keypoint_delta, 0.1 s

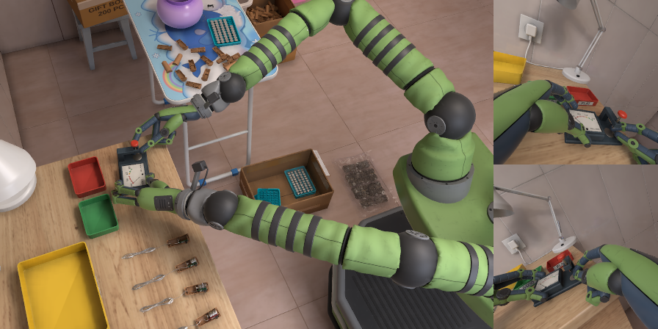R -154 1037 703, -30 49 -82, -95 -12 27, 0, tips 24 84 133, 24 101 144, 5 30 67. L -174 1023 627, -34 61 71, 93 11 35, 60, tips 22 -28 147, 23 -102 144, 6 -104 144. Camera 1042, 5 83 55, 100 -6 0

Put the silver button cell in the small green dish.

R502500504t501503498i498498500m500500501 L500500500487498495514502505t500496501i500500500m500505500
